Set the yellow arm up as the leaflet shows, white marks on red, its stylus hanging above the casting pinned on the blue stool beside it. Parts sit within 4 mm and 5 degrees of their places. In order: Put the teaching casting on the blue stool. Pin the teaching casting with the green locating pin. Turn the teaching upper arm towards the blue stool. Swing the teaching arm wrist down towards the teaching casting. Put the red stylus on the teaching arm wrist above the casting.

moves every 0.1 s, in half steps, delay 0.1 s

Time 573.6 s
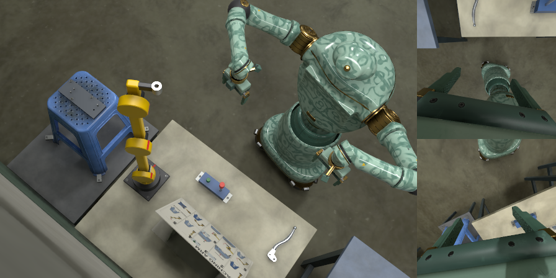C569 R551896452500600500562500422110e554853524 L637888366501600501438500578110e704847346

hold
B501500503
B504501509
R500500500 L500500500 B508502517
R501500498 B511503526
L501500498 B514504535
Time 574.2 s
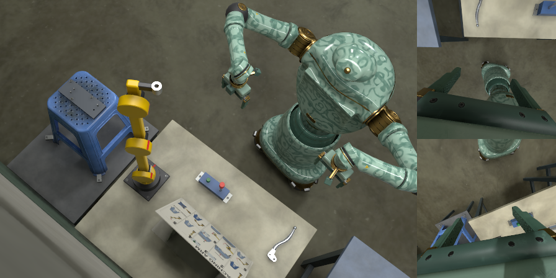C569 R550896445500600499565500424110e551853519 L640888363501600501435500576110e707847345

B518505541
B520505546
B521506551
B523507554
B524506554
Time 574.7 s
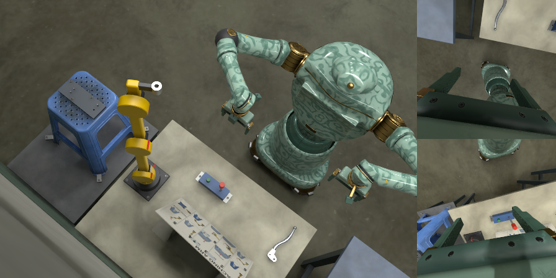C569 R552896413500600500577500437110e541853488 L654888348501600501423500563110e723847343

B523506553
B522506552
B520506548
B518505543
B516504537
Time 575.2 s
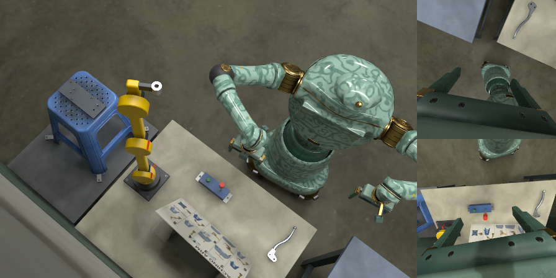C569 R561896379500600500588500453110e535853449 L674888334500600501412500547110e742847343

B513504529
B509503520
B505501512
hold
hold
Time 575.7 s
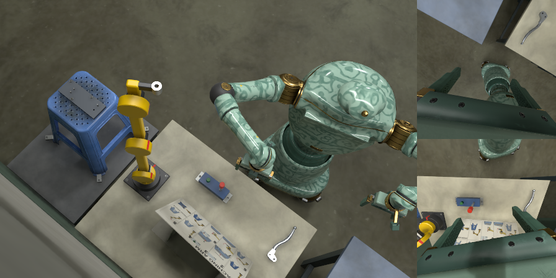C569 R567896364500600500592500461110e535853429 L683888330500600501408500539110e752847345

hold
hold
R506504495501512498500
R509510490501524498500
R513514485501530498500
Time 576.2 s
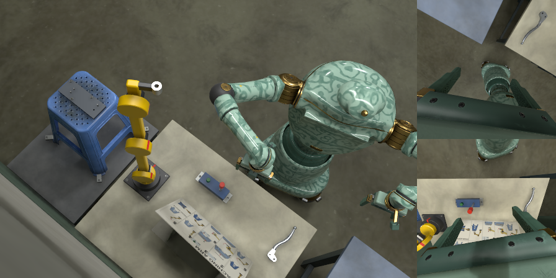C569 R567897364501600500589499455110e535854428 L683888330500600501408500539110e752847345

R516514482501534496500
R516514480503536497500
R514516481503536497500
R516518482501536496500
R514518479501538498500
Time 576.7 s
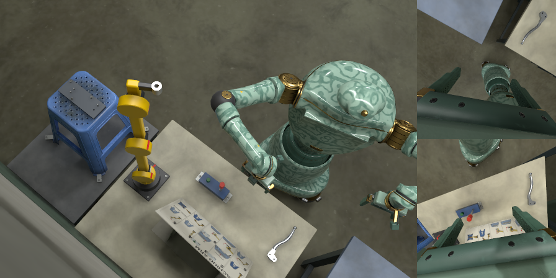C569 R571902359504600501569498428110e536856422 L683888330500600501408500539110e752847345

R515520477501538498500
R518524476501536496500
R518528476499536498500
R516530473499536498500
R517532472501536498500
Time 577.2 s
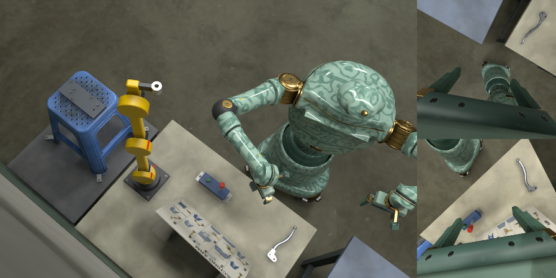C569 R576909352507600500539497408110e537861416 L683888330500600501408500539110e752847345

R520538468501536498500
R522546461499536498500
R522552454499536498500
R520556452498536499500
R521556450498538499500
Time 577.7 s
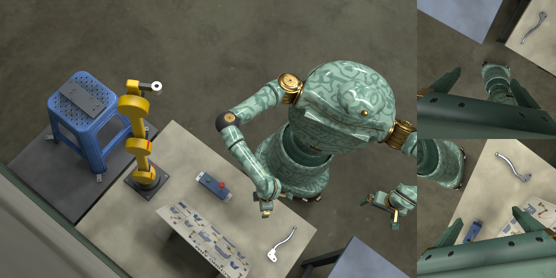C569 R581921341509600498504498400110e541869407 L683888330500600501408500539110e752847345

R520552452498536499500
R516548455498536501500
R514544460498536501500
R513538462498536499500
R510532465498538499500
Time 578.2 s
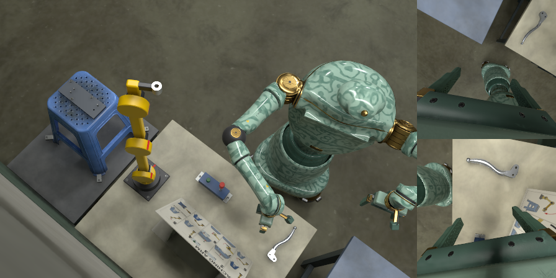C569 R586935328508600495468498405110e548879397 L683888330500600501408500539110e752847345

R509528469500538500500
R508526473500536500500
R507524475498536499500
R507522477498536499500
R506518479500536500500
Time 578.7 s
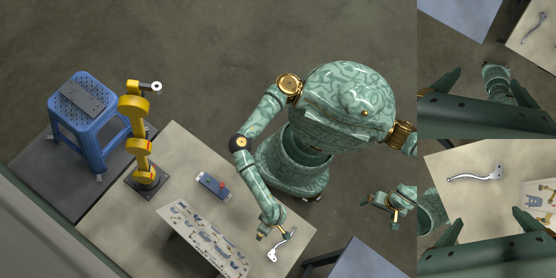C569 R589944320507600493437498423110e555885391 L683888330500600501408500539110e752847345

R506516481500536500500
R506516481498536499500
R506514481498536499500
R505514485500538500500
R506514485500538500500e520520489
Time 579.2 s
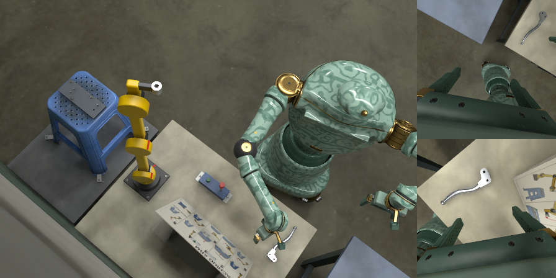C569 R590948315504600491413499450110e560888387 L683888330500600501408500539110e752847345

R506512485500536500500
R506512487500536500500
R506512487498536499500
R507512490498536499500
R507510490499536502500
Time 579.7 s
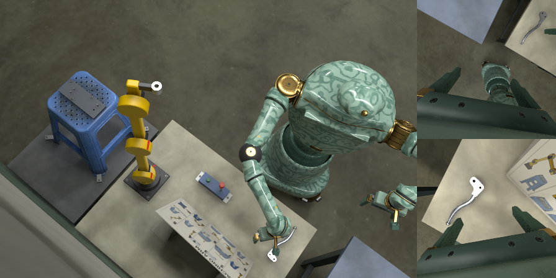C569 R592952311502600490401500484110e566892384 L683888330500600501408500539110e752847345

R509510490499536502500
R509510492500536500460
R511508493498536499460
R508508494498538499468
R510510495500538500500
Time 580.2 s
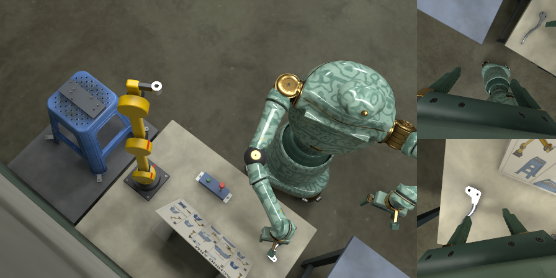C569 R594955308498599490402500520070e571895382 L683888330500600501408500539110e752847345

R510508495499536502500
R512508495499536502500
R511508497498536499500
R511506497498536499500
R509506497500536500500
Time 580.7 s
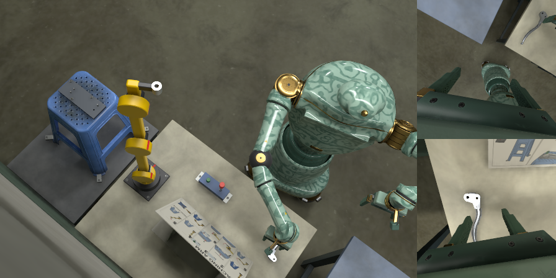C569 R597958307495599491415500553066e577896380 L683888330500600501408500539110e752847345

R509506497500530500500
R509504498500520500500
R504502501500510500500
hold
hold
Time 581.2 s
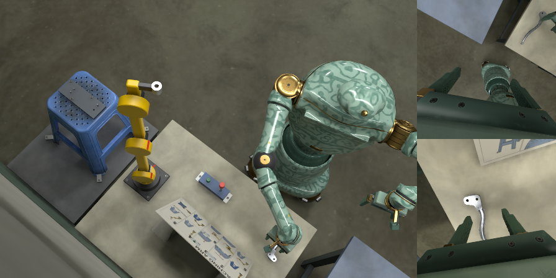C569 R599960306493600493428500569066e581897379 L683888330500600501408500539110e752847345

hold
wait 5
R515522498499498502500
R528548496
R524556495498498501500
R513550498498498499500
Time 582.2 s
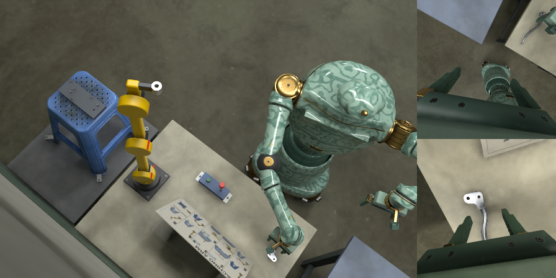C569 R603967306492599493427499568066e585900378 L683888330500600501408500539110e752847345

R504530499
hold
hold
R499498502499500502460
R499498502500500500460
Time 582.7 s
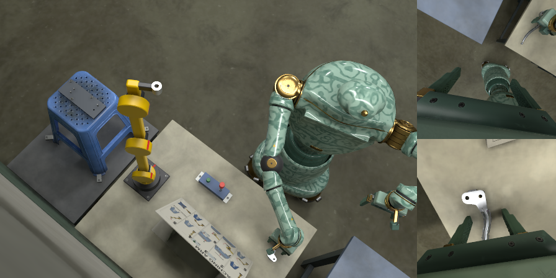C569 R604972305493599492427500568066e589903378 L683888330500600501408500539110e752847345

R500498500500500500460
R500500500500500500473
hold
hold
hold
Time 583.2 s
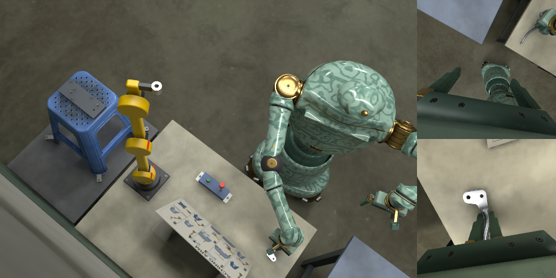C569 R604972305493599492426500568013e589903378 L683888330500600501408500539110e752847345

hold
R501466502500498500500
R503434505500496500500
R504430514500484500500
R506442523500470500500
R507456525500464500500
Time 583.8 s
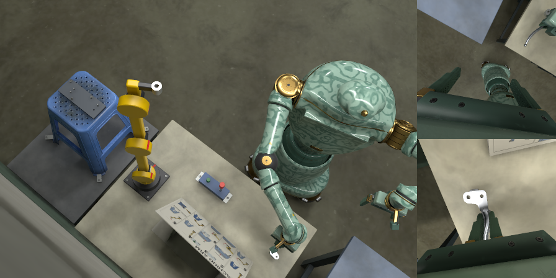C569 R604960307493599491421500561013e583898379 L683888330500600501408500539110e752847345

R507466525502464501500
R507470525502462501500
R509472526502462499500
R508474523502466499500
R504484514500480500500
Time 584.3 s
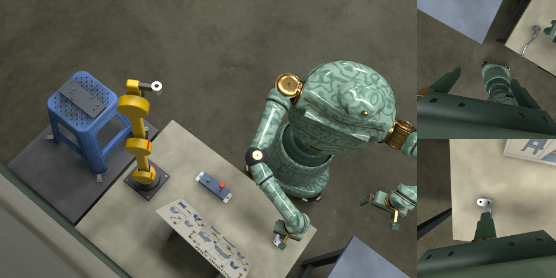C569 R606951313496599489404500529000e572893381 L683888330500600501408500539110e752847345

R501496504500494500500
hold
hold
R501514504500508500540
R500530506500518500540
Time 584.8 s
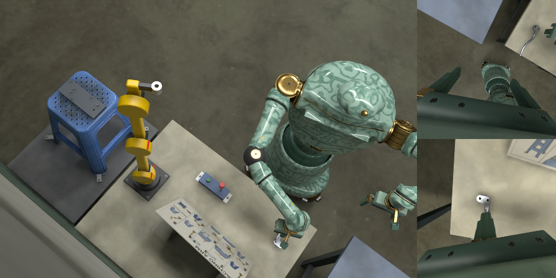C569 R607951314497599489403500525000e570892382 L683888330500600501408500539110e752847345

R500540506500524500540
R500544506500526500526
R502538509500522500500
R502526507501516498500
R499514502500510500500
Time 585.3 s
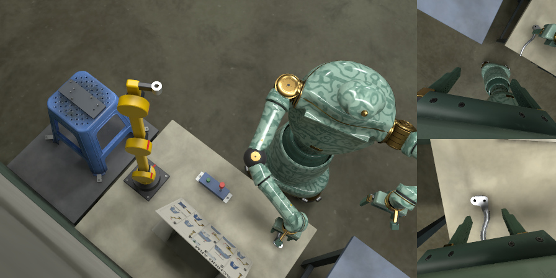C569 R607961316495599491410500545066e571899383 L683888330500600501408500539110e752847345

hold
hold
R501498502
hold
hold
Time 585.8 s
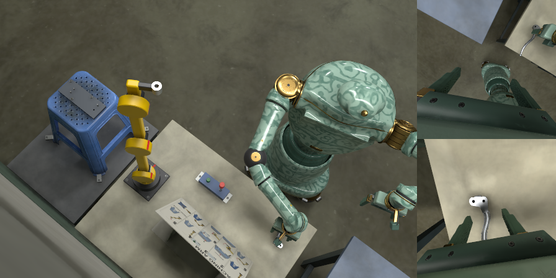C569 R607963316495599491412500547066e572900383 L683888330500600501408500539110e752847345

hold
R509518511498506499500
R517536522499514498500
R513542519500512500500
R510538509500506500500
R505524504
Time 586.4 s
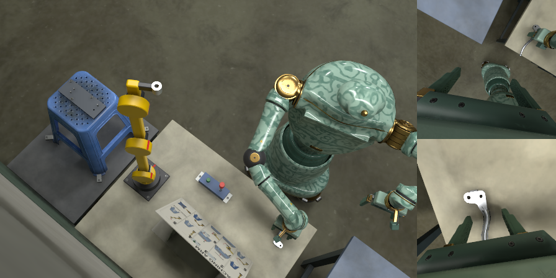C569 R609970320494599491416500554066e572904384 L683888330500600501408500539110e752847345

hold
hold
R499498502500502500460
R499498502500502500460
R500500500500500500460
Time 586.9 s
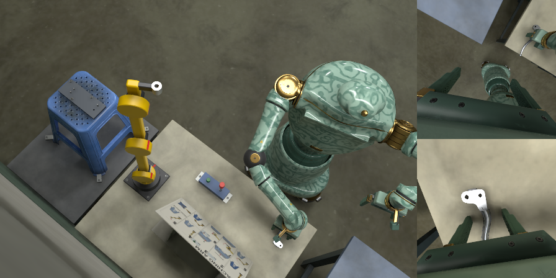C569 R610972320495599491416501555066e573906385 L683888330500600501408500539110e752847345

hold
hold
R500500500500500500460
R500500500500500500467
hold
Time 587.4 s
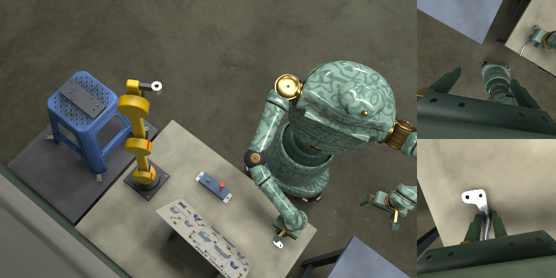C569 R610972320495599491416501554013e573906384 L683888330500600501408500539110e752847345

hold
hold
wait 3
R499466502
R499434504500496500500
R502430509500482500500
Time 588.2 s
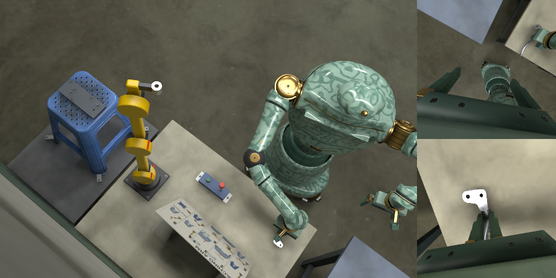C569 R610967320495599491416501554013e572905384 L683888330500600501408500539110e752847345

R504442514500470500500
R504456516500466500500
R504464516502464501500
R502468515502464501500
R504470516500464500500
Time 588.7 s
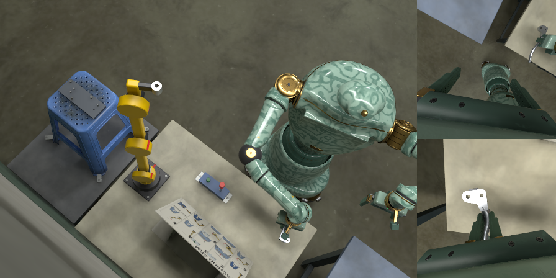C569 R610954323497599490404500527013e566895385 L683888330500600501408500539110e752847345

R504470516500464500500
R504470516500462500500
R504468516500462500500
R504470516502464499500
R502470515502464499500e490486505
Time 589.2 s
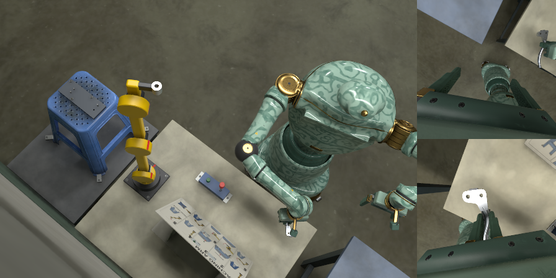C569 R611946327501599489400500491013e562889386 L683888330500600501408500539110e752847345

R502470515500464500500
R504470516500464500500
R506468516500464500500
R504470516500464500500
R501470517500464500500
